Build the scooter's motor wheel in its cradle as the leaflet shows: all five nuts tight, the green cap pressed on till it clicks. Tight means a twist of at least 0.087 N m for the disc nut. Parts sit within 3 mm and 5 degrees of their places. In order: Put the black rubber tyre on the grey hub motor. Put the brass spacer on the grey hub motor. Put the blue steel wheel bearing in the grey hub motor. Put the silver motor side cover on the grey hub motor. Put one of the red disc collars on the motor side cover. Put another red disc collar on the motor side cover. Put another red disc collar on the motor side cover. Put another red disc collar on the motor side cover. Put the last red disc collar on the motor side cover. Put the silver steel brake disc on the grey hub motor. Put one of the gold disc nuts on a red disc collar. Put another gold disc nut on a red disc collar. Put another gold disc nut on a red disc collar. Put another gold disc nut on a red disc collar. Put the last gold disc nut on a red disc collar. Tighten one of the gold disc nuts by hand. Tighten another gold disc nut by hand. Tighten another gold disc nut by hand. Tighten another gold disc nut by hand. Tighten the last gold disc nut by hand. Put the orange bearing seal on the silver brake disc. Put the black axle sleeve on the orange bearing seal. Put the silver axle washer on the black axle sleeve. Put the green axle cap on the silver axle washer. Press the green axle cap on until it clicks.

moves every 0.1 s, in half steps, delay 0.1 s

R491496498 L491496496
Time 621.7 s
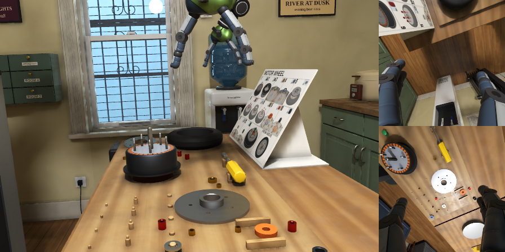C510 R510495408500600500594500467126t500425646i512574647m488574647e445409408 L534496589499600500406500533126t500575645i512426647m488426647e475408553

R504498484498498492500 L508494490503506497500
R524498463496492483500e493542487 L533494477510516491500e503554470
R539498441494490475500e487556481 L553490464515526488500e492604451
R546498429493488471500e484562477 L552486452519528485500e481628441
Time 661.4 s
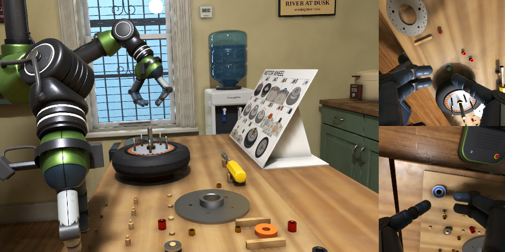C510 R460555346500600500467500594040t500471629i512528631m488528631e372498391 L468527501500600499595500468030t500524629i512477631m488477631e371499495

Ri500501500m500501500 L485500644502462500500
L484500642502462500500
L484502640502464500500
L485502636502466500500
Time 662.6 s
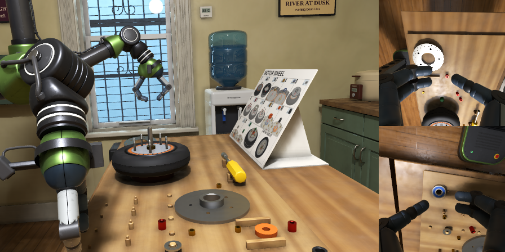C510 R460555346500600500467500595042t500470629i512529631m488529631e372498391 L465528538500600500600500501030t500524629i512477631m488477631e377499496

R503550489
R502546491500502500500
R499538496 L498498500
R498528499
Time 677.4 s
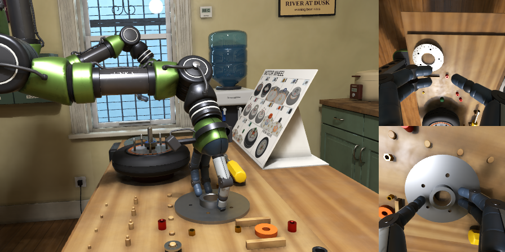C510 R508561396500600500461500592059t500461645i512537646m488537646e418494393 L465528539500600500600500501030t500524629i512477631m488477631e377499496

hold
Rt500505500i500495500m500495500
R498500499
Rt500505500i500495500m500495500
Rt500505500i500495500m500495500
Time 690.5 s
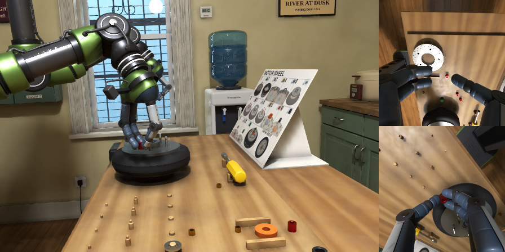C510 R470535422497600503420496560003t500489645i512509646m488511646e387499386 L465528539500600500600500501030t500524629i512477631m488477631e377499496

R459470614500522502500
R466482595500518502500
R475498566502512501500
R483510539502508501500
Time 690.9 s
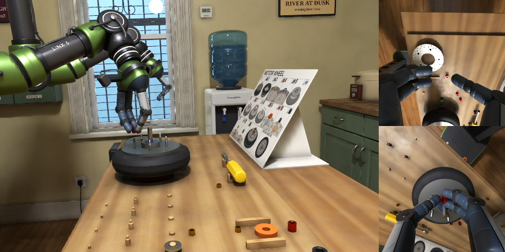C510 R465532439497600503427496568003t500489645i512509646m488511646e393499392 L465528539500600500600500501030t500524629i512477631m488477631e377499496

hold
R495508505
R498502500
hold
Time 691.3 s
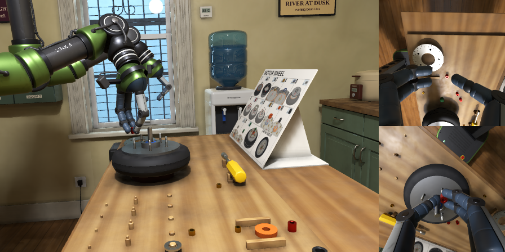C510 R464533441497600504428495569003t500489645i512509646m488511646e393499393 L465528539500600500600500501030t500524629i512477631m488477631e377499496

hold
R498506499
R498514499498502500500
R497518497
R498516499
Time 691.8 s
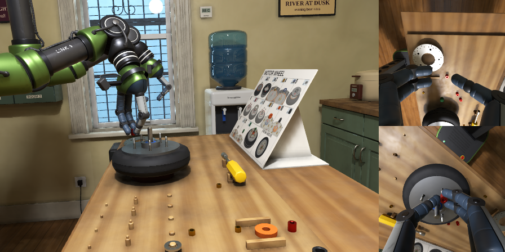C510 R464535441496600503429495570003t500489645i512509646m488511646e393499393 L465528539500600500600500501030t500524629i512477631m488477631e377499496

R500512498
R500510498
hold
R498504499
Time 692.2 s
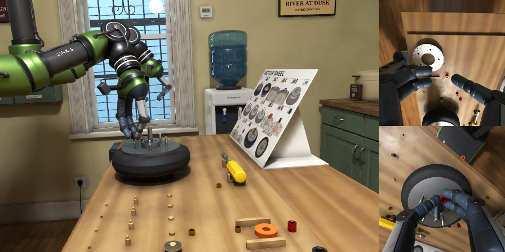C510 R464537441496600503429495570003t500489645i512509646m488511646e393499393 L465528539500600500600500501030t500524629i512477631m488477631e377499496

hold
hold
hold
R498508499
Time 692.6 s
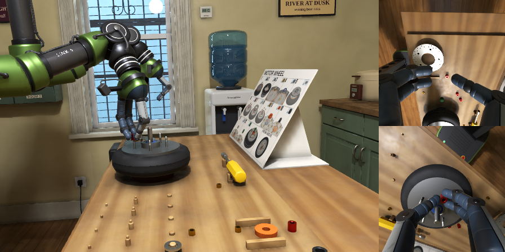C510 R464538441496600503429495570003t500489645i512509646m488511646e393499393 L465528539500600500600500501030t500524629i512477631m488477631e377499496

R498518499
R498526499
R498528499
R500524498
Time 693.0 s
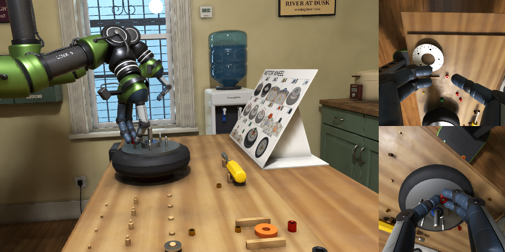C510 R464541441496600503429495570003t500489645i512509646m488511646e393499392 L465528539500600500600500501030t500524629i512477631m488477631e377499496

R500516498
R498508499
R498504499
hold
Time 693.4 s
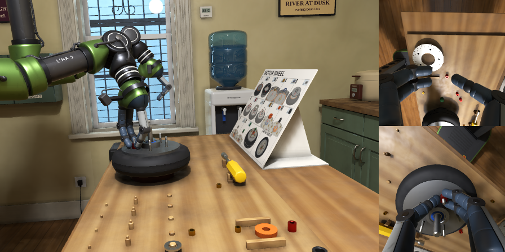C510 R464543441496600503429495570003t500490645i512509646m488511646e392499392 L465528539500600500600500501030t500524629i512477631m488477631e377499496

hold
Rt500502500i500499500m500498500
Rt500499500i500499500m500499500
Rt500498500i500502500m500501500
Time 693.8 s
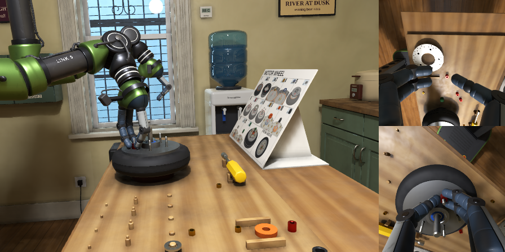C510 R464543441496600503429495570003t500490645i512509647m488511647e392499392 L465528539500600500600500501030t500524629i512477631m488477631e377499496

Rt500497500i500503500m500503500
Rt500496500i500504500m500504500
Rt500495501i500504500m500504500
Rt500495501m500502500
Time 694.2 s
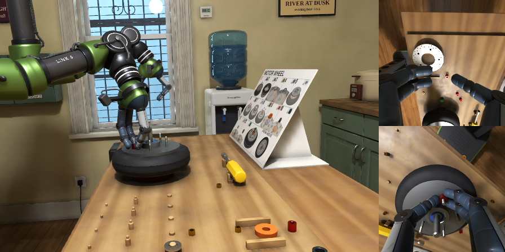C510 R464543441496600503429495570010t500487645i512513647m488515647e392499392 L465528539500600500600500501030t500524629i512477631m488477631e377499496

Rt500495501
hold
Rt500496501
R500490498
R500470498
R510450489t500498500i500501500
R528440472500504500500t500501500i500502500
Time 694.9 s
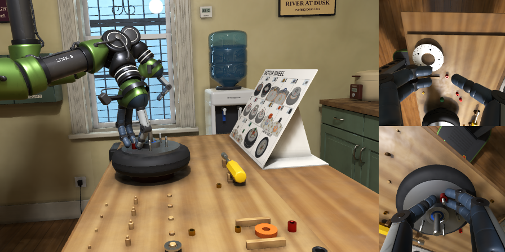C510 R464541441496600503429495570016t500482646i512514647m488515647e393499392 L465528539500600500600500501030t500524629i512477631m488477631e377499496

R551450448500506500500
R573470428500510500500
R588490414500512500500m500501500
R596502408500512500500
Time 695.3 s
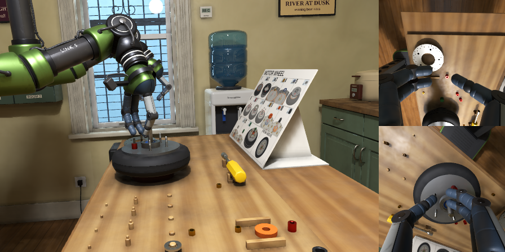C510 R473534433496600504431495573016t500483646i512516647m488515647e397499393 L465528539500600500600500501030t500524629i512477631m488477631e377499496

R597510403500512500500
R597514403500512498500
R595516404500512498500
R598518405500512498500
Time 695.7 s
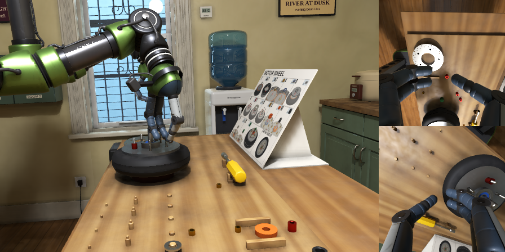C510 R489535418496600504437494577016t500483646i512516647m488516647e404497394 L465528539500600500600500501030t500524629i512477631m488477631e377499496

R598520405500512498500
R598520405498512499500
R596522406498512499500
R596524406500512498500
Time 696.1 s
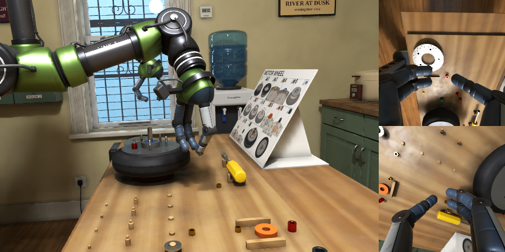C510 R505539403496600504442494581016t500483646i512516647m488516647e416495393 L465528539500600500600500501030t500524629i512477631m488477631e377499496

R596526406500512498500
R596526408500512498500
R594528408500512498500
R594532408500512498500
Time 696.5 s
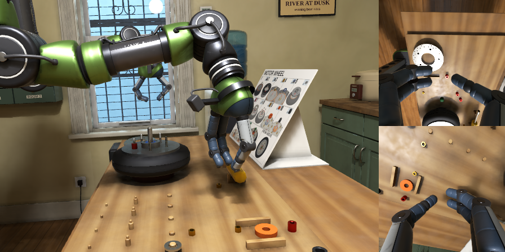C510 R521543387496600505448494585016t500483646i512516647m488516647e429489390 L465528539500600500600500501030t500524629i512477631m488477631e377499496

R586532416500512498500
R574532427500510498500
R555528447500508498500
R536526464499506496500
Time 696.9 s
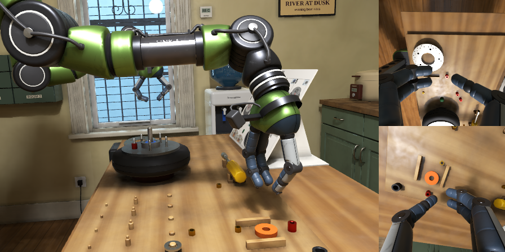C510 R535549374496600505453494588016t500483646i512516647m488516647e444480386 L465528538500600500600500501030t500524629i512477631m488477631e377499496

R519520479
hold
R503502497
hold
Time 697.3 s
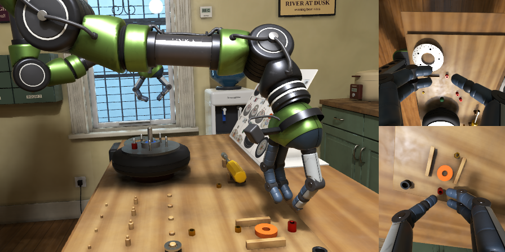C510 R539552370498600505455495589016t500483646i512516647m488516647e447478385 L465528538500600500600500501030t500524629i512477631m488477631e377499496

hold
hold
R500520498500512502500t500497500i500503500m500503500
R503538497500522502500
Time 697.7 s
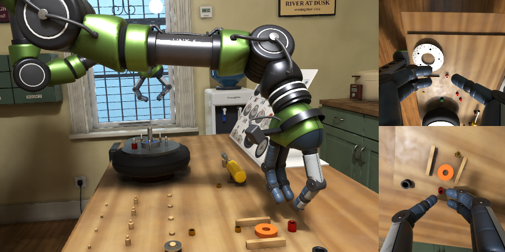C510 R539553370498600505456495590017t500482646i512517647m488517647e448477385 L465528538500600500600500501030t500524629i512477631m488477631e377499496

R503550497500526502500
R501546498498520500500
R500536498
R496526499
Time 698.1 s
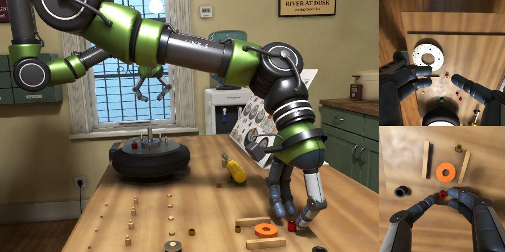C510 R540561370497600505467495594022t500480646i512519647m488519647e456469385 L465528538500600500600500501030t500524629i512477631m488477631e377499496

R496514499
hold
hold
hold
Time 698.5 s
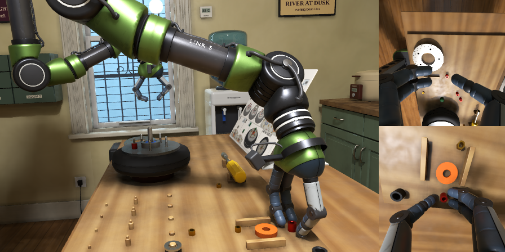C510 R540563370498600504467495594021t500480645i512519647m488519647e458466385 L464528538500600500600500501030t500524629i512477631m488477631e377499496

Rt500499500
hold
Rt500504500i500495500m500495500
R494500501
Rt500504500i500495500m500494500
Rt500504500i500495500m500494500
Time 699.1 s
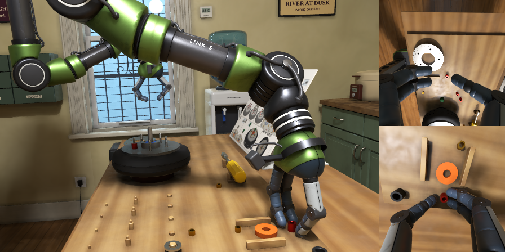C510 R540563370498600504467495594015t500483645i512515647m488515647e458467385 L465528538500600500600500501030t500524629i512477631m488477631e377499496

Rt500504500i500495500m500494500
Rt500504500i500494500m500494500
Rt500504501i500494500m500494500
Rt500499500i500494499m500495499
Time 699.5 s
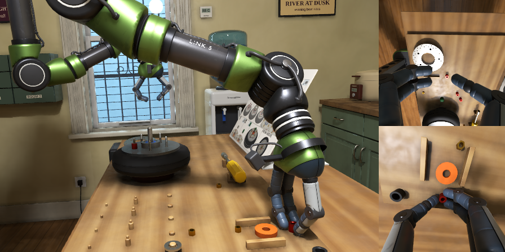C510 R540563370498600504467495594005t500487645i512510647m488509647e458467385 L465528538500600500600500501030t500524629i512477631m488477631e377499496

Rt500502499i500498499m500498499
Rt500504498i500498498m500498498
Ri500498499m500497499
Rm500497499
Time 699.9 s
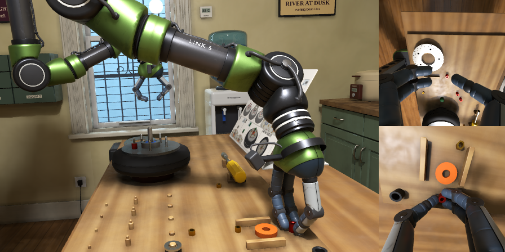C510 R540563370498600504467495594004t500487645i512508647m488507647e458467385 L465528538500600500600500501030t500524629i512477631m488477631e377499496

Rt500504499i500497499
hold
R494498501
R496486501
R495472503
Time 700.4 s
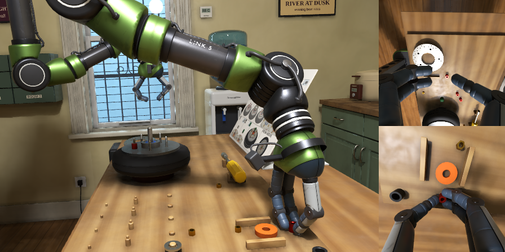C510 R540563370498600504467495594003t500487645i512508647m488507647e457467385 L465528538500600500600500501030t500524629i512477631m488477631e377499496

R484456518502498500500
R467446541502494500500
R445444570500490500500
R430444590500488500500
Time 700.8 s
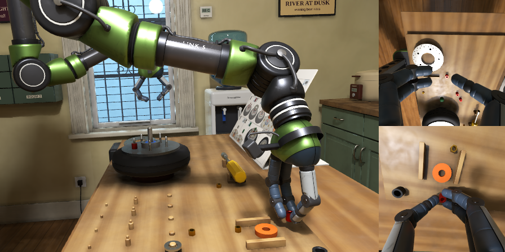C510 R537556374498600505466495594003t500487645i512508647m488507647e447478387 L465528538500600500600500501030t500524629i512477631m488477631e377499496

R421448605500488500500
R418452609500486500500
R417454612500486502500
R417458612500486502500
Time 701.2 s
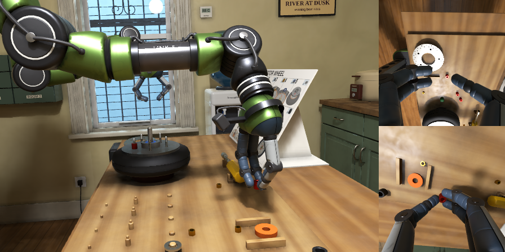C510 R525548390498600504459496591003t500487645i512508647m488507647e432487393 L465528539500600500600500501030t500524629i512477631m488477631e377499496

R417458612500486502500
R415462612500486502500
R417462612502486501500
R417464612502488501500
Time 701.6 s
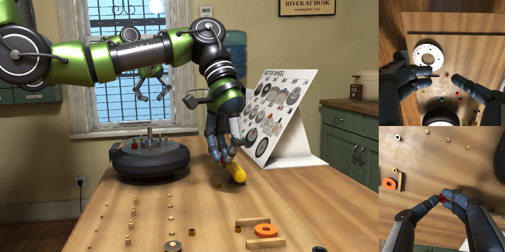C510 R512541408498600504452496588003t500487645i512508647m488507647e421492397 L465528539500600500600500501030t500524629i512477631m488477631e377499496

R417466612502488501500
R415466614500488502500
R415468614500486500500
R415470614500486500500
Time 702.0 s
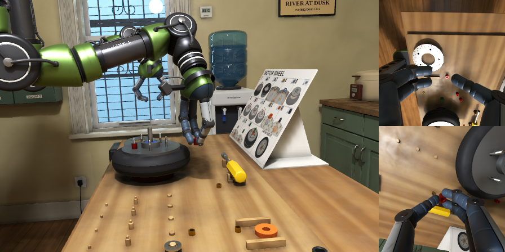C510 R499536427497600504446495584003t500488645i512508647m488507647e414494401 L465528539500600500600500501030t500524629i512477631m488477631e377499496

R417474612500486502500
R420478609500488502500
R429486594500490502500
R442492579502492501500
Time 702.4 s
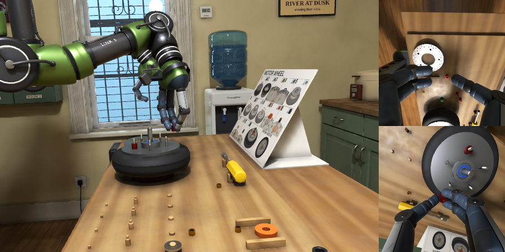C510 R486532445497600503440496580003t500488645i512508647m488507647e411494406 L465528539500600500600500501030t500524629i512477631m488477631e377499496

R458504554502494501500
R473512532502496501500
R485512514
hold
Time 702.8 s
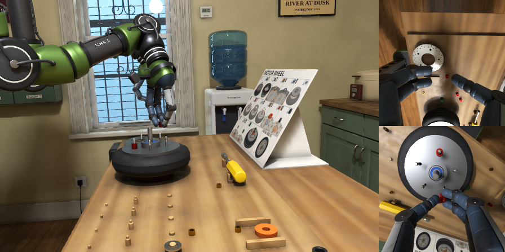C510 R480533454496600504437495578003t500488645i512508647m488507647e409494408 L465528539500600500600500501030t500524629i512477631m488477631e377499496

hold
hold
R497506497500498500500
R497514497
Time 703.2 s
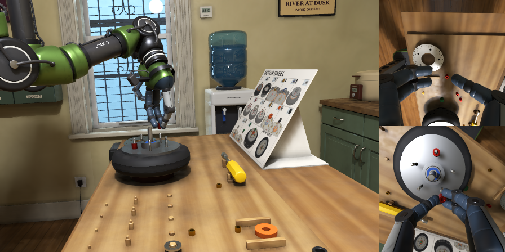C510 R479533455496600504437494578003t500488645i512508647m488507647e409494408 L465528539500600500600500501030t500524629i512477631m488477631e377499496

R495518497501498498500
R497516497
R498512499
R498510499500500500500
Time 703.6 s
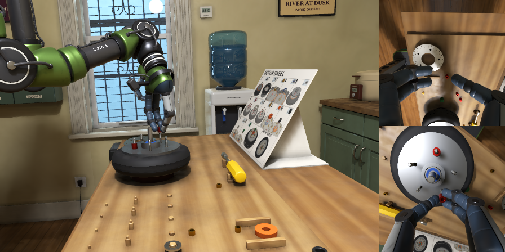C510 R479536455497600504436495577003t500488645i512508647m488507647e408495407 L465528539500600500600500501030t500524629i512477631m488477631e377499496

R498508499
hold
hold
hold
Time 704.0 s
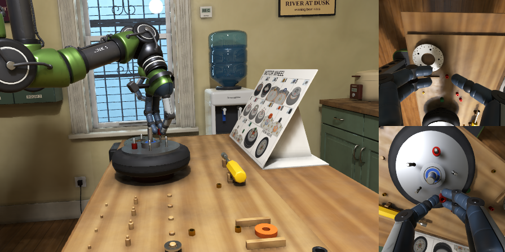C510 R479537455497600504437495577003t500488645i512508647m488507647e408494407 L465528539500600500600500501030t500524629i512477631m488477631e377499496

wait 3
R499498496
hold
hold
R497500497
hold
hold
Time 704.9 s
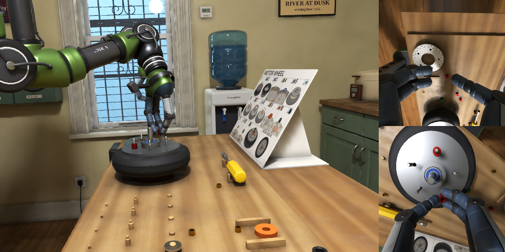C510 R479537454497600504437495577003t500488645i512508647m488507647e408495407 L465528539500600500600500501030t500524629i512477631m488477631e377499496

R498508499
R500518498
R500526498
R499526496
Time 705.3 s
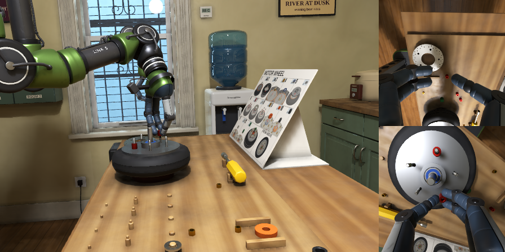C510 R479539455497600504437495577003t500488645i512508647m488507647e408495406 L465528539500600500600500501030t500524629i512477631m488477631e377499496

R499522496
R497518497
hold
hold
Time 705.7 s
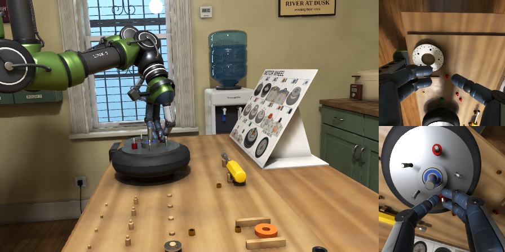C510 R479543454497600504436495577003t500488645i512508647m488508647e407495406 L465528539500600500600500501030t500524629i512477631m488477631e377499496

hold
Lt500500501
Lt500506507i500495506m500495506
R500500498 Lt500522515i500479514m500479514
Lt500539516i500461516m500461516
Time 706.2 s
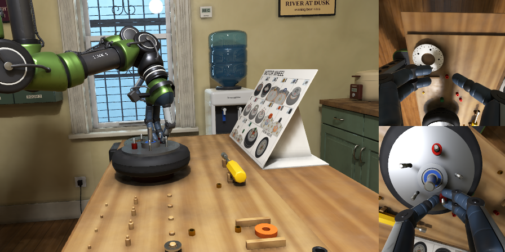C510 R479543454497600504436495577003t500488645i512508647m488508647e407495406 L465528539500600500600500501046t500532637i512469638m488469639e377499496

Lt500539509i500458508m500458508
Li500472501
Lt500514498i500487498m500487498
hold
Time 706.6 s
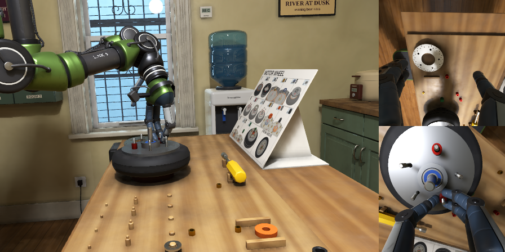C510 R479543454497600504437495577003t500488645i512508647m488508647e408495406 L465528539500600500600500501126t500572646i512428647m488428647e377499496

Li500498500
Ri500497499m500497499 L499500496500502500500t500496500i500505500m500504500
Rt500501500i500499500m500499500 L504508483502514500500t500488500i500513500m500512500
Rt500499500i500501500m500501500 L509518469502528501500t500488500i500512500m500512500
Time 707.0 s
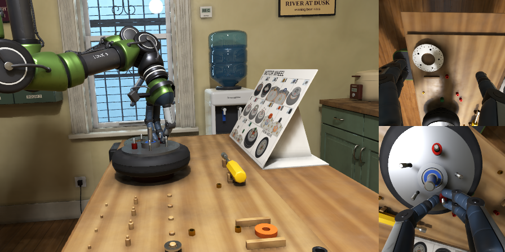C510 R479543454497600504437495577003t500488645i512509647m488508647e408495406 L465528538500600500600500499119t500569646i512433647m488432647e377499496

Rt500498500i500502500m500502500 L512528456502538501500t500489500i500511500m500511500
R498498499t500496500i500503500m500503500 L515532453500544502500t500489500i500512500m500511500
R498480499t500495500i500504500m500504500 L514534451500544502500t500489500i500512500m500511500
R497458495t500493500i500507499m500508499 L515534453500546502500t500489500i500511500m500511500
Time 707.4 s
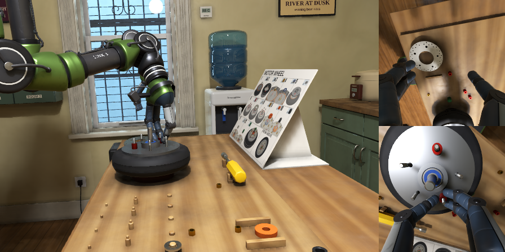C510 R479543454497600504437495577010t500484645i512512647m488511647e408495406 L467533531499600501597502477089t500554646i512448647m488447647e377499496

R498432478500502500500t500497500i500505499m500505499 L513534453500544502500t500489500i500512500m500511500
R499418455500506498500t500500501i500503500 L513534453500546500500t500489500i500512500m500511500
R501424421498510499500t500502500 L513534453500544500500t500489500i500512500m500511500
R502438394498514499500 L513536453500546502500t500488500i500512500m500512500
